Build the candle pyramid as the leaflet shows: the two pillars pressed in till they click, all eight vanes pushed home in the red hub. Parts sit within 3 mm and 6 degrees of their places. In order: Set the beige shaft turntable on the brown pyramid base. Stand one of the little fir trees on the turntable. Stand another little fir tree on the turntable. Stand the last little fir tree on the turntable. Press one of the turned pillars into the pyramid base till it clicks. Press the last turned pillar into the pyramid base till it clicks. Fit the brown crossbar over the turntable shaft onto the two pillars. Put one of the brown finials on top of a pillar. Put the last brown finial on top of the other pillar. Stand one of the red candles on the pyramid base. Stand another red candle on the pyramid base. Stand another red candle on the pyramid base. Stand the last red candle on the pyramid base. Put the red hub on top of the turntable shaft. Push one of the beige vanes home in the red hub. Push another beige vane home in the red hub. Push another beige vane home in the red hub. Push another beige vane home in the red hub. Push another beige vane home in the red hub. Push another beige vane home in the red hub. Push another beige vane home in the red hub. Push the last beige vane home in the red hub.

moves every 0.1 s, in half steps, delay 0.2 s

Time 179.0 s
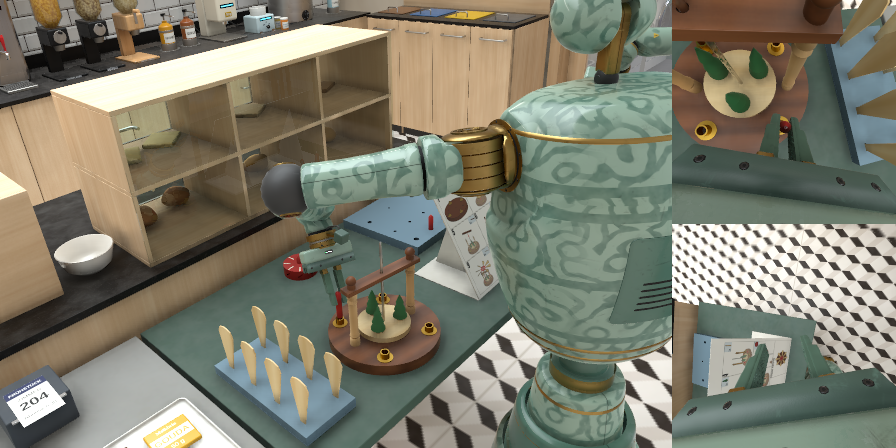C528 R659629607499592540591518462046e724576555 L489692510519586453407500463012e472604476

L502520499
L502512499
hold
hold
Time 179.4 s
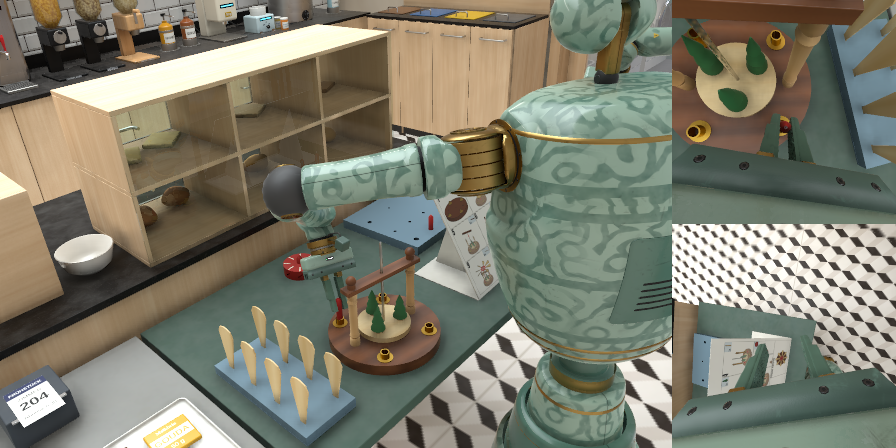C528 R659629607499592540591517462046e724576555 L489696510519586453407500463012e472606477

L500500500500500500518
hold
hold
hold
hold
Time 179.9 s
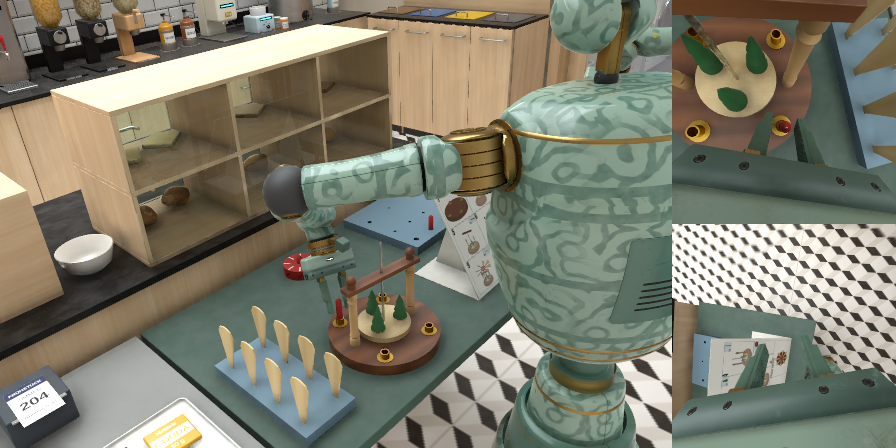C528 R659629607499592540591517462046e724576555 L489696510519586453407500463030e472606478

hold
L500484503500500500508
L498468507
L496448514
L497438518500498500500
L504444527502490503500
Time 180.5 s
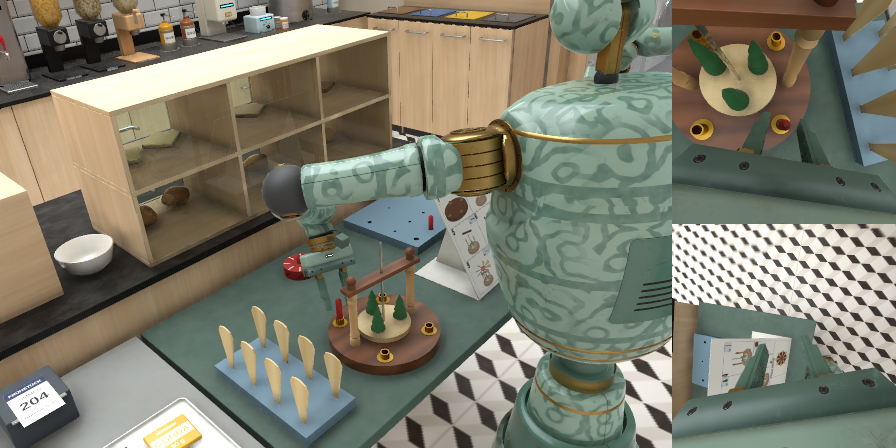C528 R659629607499592540591517462046e724576555 L488693511519587453407500463038e472605477

L517456540505480506500
L531468557506470508500e500486526
L541478570506464508500
L547486575506462508500
